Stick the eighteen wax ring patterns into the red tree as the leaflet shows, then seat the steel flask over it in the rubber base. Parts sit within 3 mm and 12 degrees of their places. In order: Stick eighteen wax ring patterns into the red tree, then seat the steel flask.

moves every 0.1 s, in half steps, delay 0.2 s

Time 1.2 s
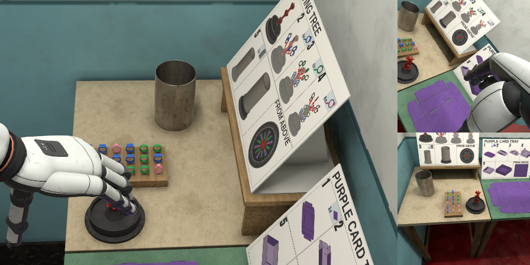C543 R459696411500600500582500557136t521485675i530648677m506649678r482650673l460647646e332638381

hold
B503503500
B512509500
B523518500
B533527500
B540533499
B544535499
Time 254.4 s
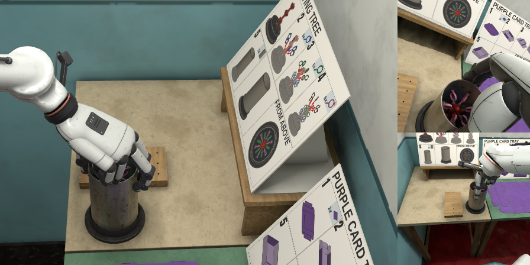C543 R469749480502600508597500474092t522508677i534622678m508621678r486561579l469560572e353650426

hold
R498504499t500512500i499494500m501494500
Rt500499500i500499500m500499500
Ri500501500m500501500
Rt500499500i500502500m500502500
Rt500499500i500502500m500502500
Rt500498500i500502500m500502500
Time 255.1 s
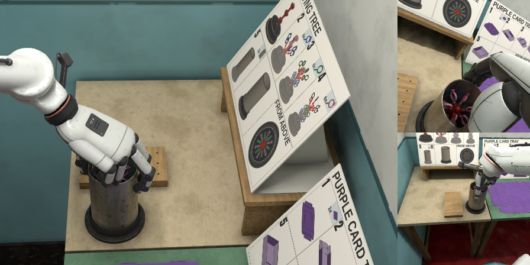C543 R469749480503600508597500474096t522506677i534624678m508623678r486561579l469560572e353650426

Rt500492500i500508500m500511500r500498505l501498504
Rt500490500i500512500m500513500l500498504
Rr500498510l501497508
Rt500497500r500498507l500499505
Rr499500505l501500504
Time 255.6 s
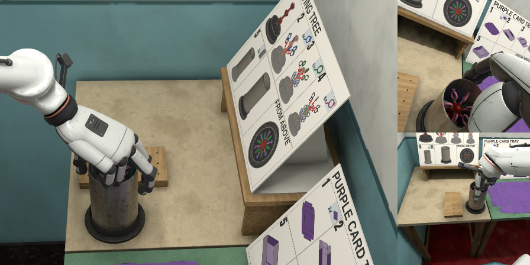C543 R468750480502600508597500474117t521497677i534635678m508636678r486559584l469557576e353650426

Rm501500500r500500503l501500502
R501494498r500500503l501500502
R501488498l500500502
R500474500r500499502l500500502
R498458499
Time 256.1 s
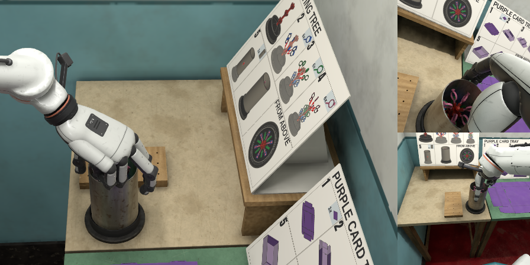C543 R469749480503600508597500474121t521495677i534637678m509637678r486558592l470556582e353650426

R498438499l501499501
R501422498l501499501
R501418498
R500426500
R500440500
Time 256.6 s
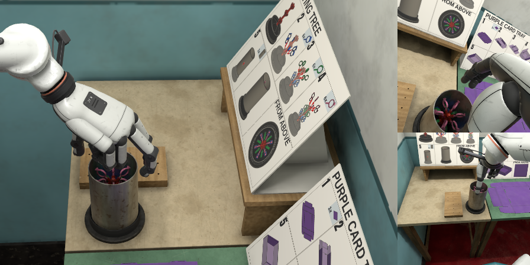C543 R469734480503600508597499474121t521495677i534637678m509637678r486557594l470555584e349650423

R500460500
R501480498
R501492498
hold
hold
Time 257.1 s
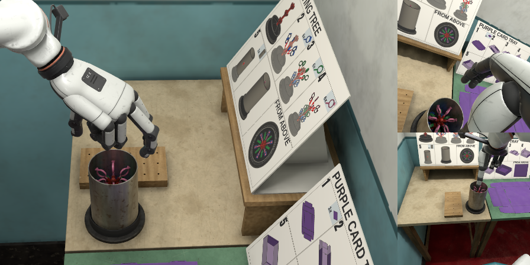C543 R469722480503600508597500474121t521495677i534637678m509637678r486557594l470555585e348650422

hold
hold
hold
hold
hold
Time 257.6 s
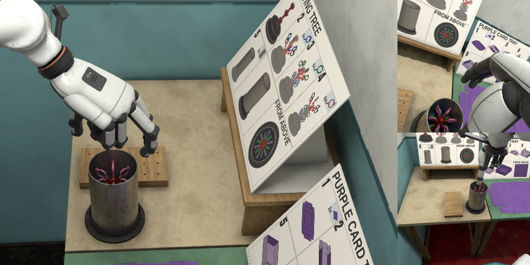C543 R469722480502600508597500474121t521495677i534637678m509637678r486557594l470555585e348650422

hold
hold
hold
hold
hold
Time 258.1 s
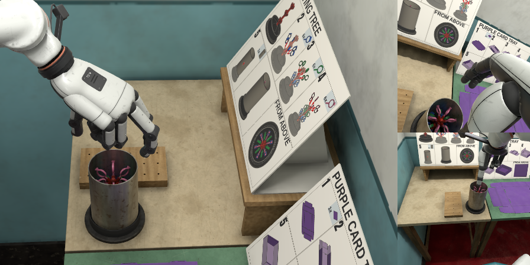C543 R469722480502600508597500474121t521495677i534637678m509637678r486557594l470555585e348650422

done
